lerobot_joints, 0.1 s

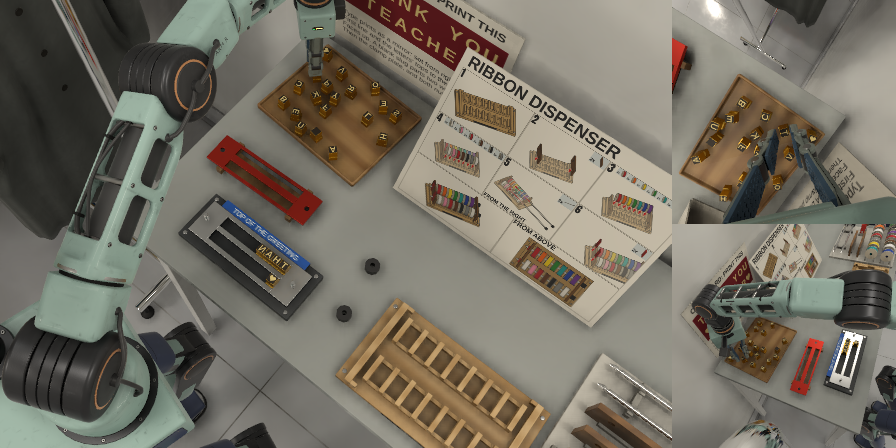R joints -39 69 -27 42 27 73 49, 630 340 65, 0 1 -100, 48 88 1, 22. Torso joints 364. Camera 172 -299 1129, 25 30 -92, 81 -59 3
{"j1.pos": -38.7, "j2.pos": 69.2, "j3.pos": -27.0, "j4.pos": 41.9, "j5.pos": 26.8, "j6.pos": 72.6, "j7.pos": 48.8, "grip.pos": 16, "t1.pos": 363.7}

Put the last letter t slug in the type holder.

{"j1.pos": -38.7, "j2.pos": 69.7, "j3.pos": -26.9, "j4.pos": 42.1, "j5.pos": 26.8, "j6.pos": 71.8, "j7.pos": 48.7, "grip.pos": 16, "t1.pos": 363.6}
